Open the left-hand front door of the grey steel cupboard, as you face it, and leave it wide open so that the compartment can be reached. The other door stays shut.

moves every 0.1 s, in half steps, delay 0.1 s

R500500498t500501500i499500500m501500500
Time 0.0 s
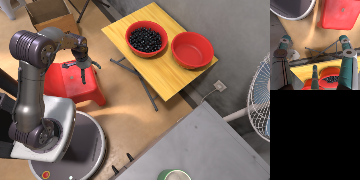C566 R451697363500600501511499599119t500431623i559534623m441534623e436601323

R511494493502500500500t500512500i490494500m510494500
R527486487506500497500
R549472474510500497500t500511499i491495499m509495499
R568462463511500495500t500507499i491495499m509495499
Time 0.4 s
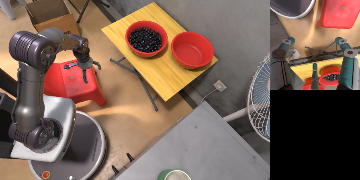C566 R456694361502600504511496599100t500443623i549528623m451528623e438599319

R580456449513500492500t500506500i490494500m510494500
R585454441515500488500t500505500i489494500m511494500
R584452431512500486500t500505500i489494500m511494500
R581452423510500485500t500506500i490494500m510494500
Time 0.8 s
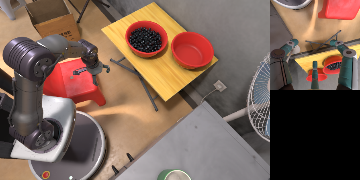C566 R470686352509599512510487599080t500450623i539523623m461523623e440594309

R576454416510500483500t500508500i490494500m510494500
R569454411508500481500t500509500i491495500m509495500
R564454403505502479500t500509500i496497500m504497500
R560456398503502477500t500511500i497498500m503498500
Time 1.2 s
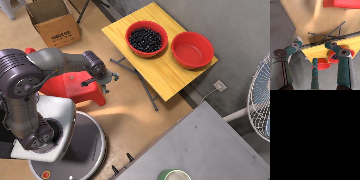C566 R485675334522596519508479597055t500460623i528516623m472516623e438587292

R551458393501502478500t500503500i496497499m504497499
R542460388499502476500t500510498i484491495m516491495
R534460385497504474500t500503499i496498499m504498499
R525462382493504475500t500513497i488493496m512493496
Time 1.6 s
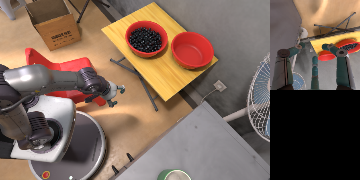C566 R493668316536591519506477597037t500469622i519511621m481511621e432584284

R515464379489504475500t500500501i508504502m492504502
R507466378487506473500
R499468385485506476500t500496502
R493474398483506478500
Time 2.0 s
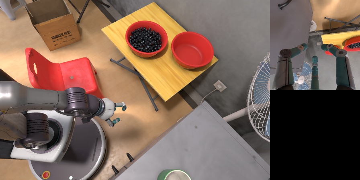C566 R495659291554583510506484599043t500471623i524514622m476514622e416583276

R490482421486506484500
R491488445489504489500
R496494466
R500498482
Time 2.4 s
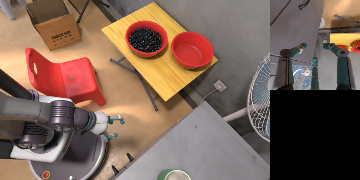C566 R493657281561579503507491599045t500470623i525515623m475515623e409583276

R501500490500502500500
hold
hold
R502502498
R502508498e500508500
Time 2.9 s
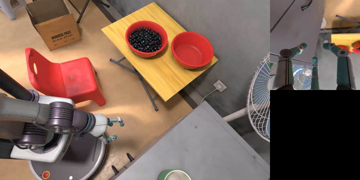C566 R493656279561579502508491599045t500470623i525515623m475515623e408584276

R502518498e500518500
R500526498e498528500
R500534498e498536500
R500542498e500542500
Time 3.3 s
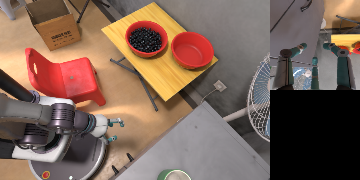C566 R493661279561579502508491599045t500470623i525515623m475515623e408589276

R502550498e504544499
R502554498e506544501
R502552498e504544499
R500548498e502544500
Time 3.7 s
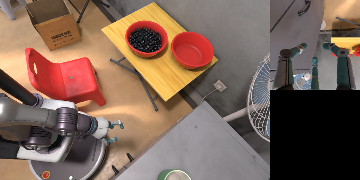C566 R493670279561579502508491599045t500470623i525515623m475515623e409595276

R500542498e498544500
R500542498e498544500
R502544498e500544500
R502546498e502544500
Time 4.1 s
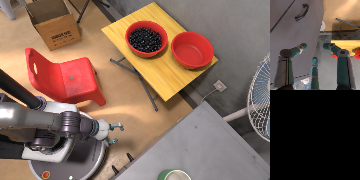C566 R493679279561579502508491599045t500470623i525515623m475515623e409605276

R500544498e498544500
R500544498e500544500
R500542498e500544500
R502542498e498544500
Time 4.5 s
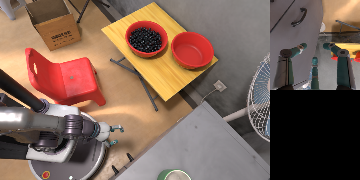C566 R493690279561579502508491599045t500470623i525515623m475515623e409616276

R500544498e498546500
R500546498e500546500
R500544498e500544500
R502544498e502542500
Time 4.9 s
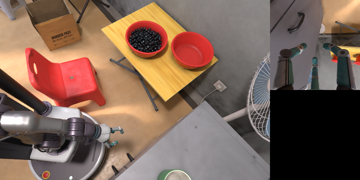C566 R493697279561579502508491599045t500470623i525515623m475515623e409623276

R502542498e500542500
R500544498e500544500
R500544500e498544500
R500542500e500544500
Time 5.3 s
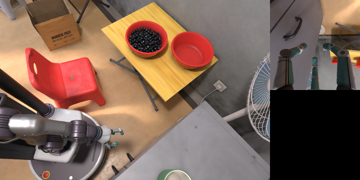C566 R493708279561579502508492599045t500470623i525515623m475515623e409634276

R502540498e500542500
R502542498e500542500
R500544498e500544500
R500544498e500544500
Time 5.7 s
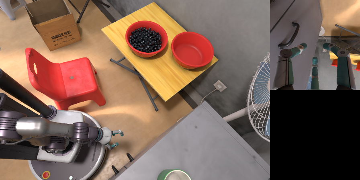C566 R493716279561579502508491599045t500470623i525515623m475515623e409643276

R500544498e500544500
R502542498e500544500
R500538498e496544501
R500530498e492544499
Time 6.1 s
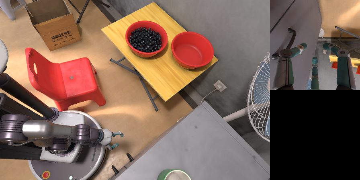C566 R493725279561579502508492599045t500470623i525515623m475515623e409652276

R500522500e494532499
R502512500e498516500
hold
hold
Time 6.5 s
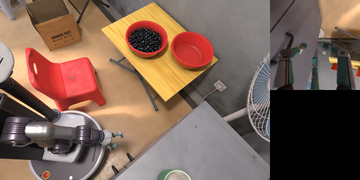C566 R493729279561579502508491599045t500470623i525515623m475515623e408656276

R500502498
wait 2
R513504478500508498500
R527506456499516496500
R535510439499522496500
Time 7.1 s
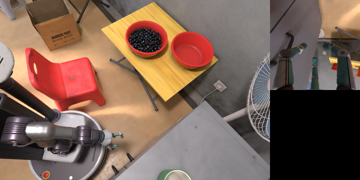C566 R495729277562578500511491599045t500470623i525515623m475515623e411656277

R538510435499522496500
R543506442499518496500
R547504456500512498500t500505500i497498501m503498501
R545502470
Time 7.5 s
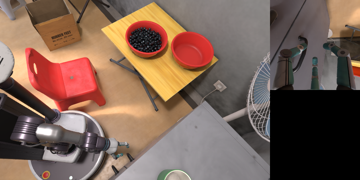C566 R502731267563577492523491597045t500470623i525515623m475515623e418655277

R536502481t500505500i496498500m504498500
R521500489500502498500t500505500i495497500m505497500
R507500493t500505500i495497500m505497500
R501500494t500505500i495497500m505497500
